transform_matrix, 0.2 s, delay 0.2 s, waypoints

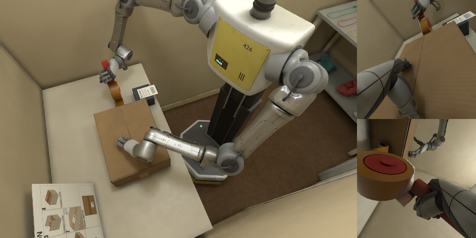R 486 -582 982, 94 -27 -21, 32 91 26, 0, tips 23 67 113, 22 44 80, 6 38 77, -10 33 73. L 567 -132 886, 1 1 -100, -22 98 0, 104, tips 6 40 114, 25 -142 112, 6 -144 111, -12 -143 108. Base. Camera 669 272 1886, -34 -35 -87, -74 67 2
right matrix: -0.118 0.321 0.940 0.486 0.310 0.911 -0.272 -0.582 -0.943 0.259 -0.207 0.982; gripper: 0.000; thumb: 0.023 0.067 0.113; index: 0.022 0.044 0.080; middle: 0.006 0.038 0.077; ring: -0.010 0.033 0.073
left matrix: -0.975 -0.222 0.007 0.567 -0.222 0.975 0.007 -0.132 -0.008 0.005 -1.000 0.886; gripper: 0.104; thumb: 0.006 0.040 0.114; index: 0.025 -0.142 0.112; middle: 0.006 -0.144 0.111; ring: -0.012 -0.143 0.108
base: 0.000 0.000 0.000

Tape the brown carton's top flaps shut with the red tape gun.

right matrix: -0.114 0.332 0.936 0.487 0.342 0.898 -0.277 -0.580 -0.933 0.289 -0.216 1.016; thumb: 0.028 0.088 0.095; index: 0.022 0.046 0.059; middle: 0.005 0.046 0.056; ring: -0.012 0.045 0.050
left matrix: -0.976 -0.220 0.004 0.566 -0.220 0.976 0.001 -0.131 -0.004 0.000 -1.000 0.877; thumb: 0.006 0.038 0.116; index: 0.025 -0.142 0.111; middle: 0.007 -0.140 0.115; ring: -0.012 -0.143 0.109
